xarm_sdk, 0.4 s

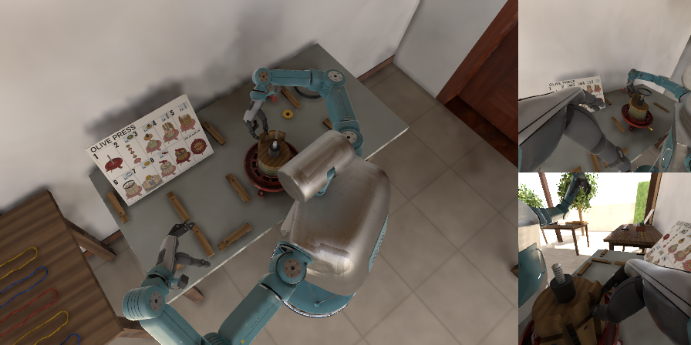R 448 -202 918, -61 31 -73, 43 90 2, 13, tips 15 27 124, 15 65 126, 6 45 63. L 362 324 1165, -41 -58 -71, -82 57 0, 96, tips 15 12 123, 21 -106 124, 4 -106 125. Base. Camera 114 457 2107, 20 -39 -90, -88 -48 1
right.set_servo_cartesian([448.4, -202.4, 918.3, 178.1, -43.0, 156.1])
right.set_gripper_position(119)
right.move_thumb(15.2, 26.7, 124.2)
right.move_index(15.1, 65.0, 125.5)
right.move_middle(6.5, 45.3, 62.9)
left.set_servo_cartesian([362.4, 323.6, 1164.8, -179.7, -45.1, -125.3])
left.set_gripper_position(850)
left.move_thumb(15.2, 12.0, 123.1)
left.move_index(21.2, -105.7, 124.2)
left.move_middle(4.1, -106.2, 125.3)
base.move(0.0, 0.0, 0.0)

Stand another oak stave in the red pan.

right.set_servo_cartesian([448.3, -202.4, 912.3, 178.1, -43.0, 156.0])
right.set_gripper_position(142)
right.move_thumb(15.1, 24.5, 124.3)
right.move_index(15.0, 67.2, 125.7)
right.move_middle(6.4, 44.7, 63.2)
base.move(0.0, 0.2, 0.0)
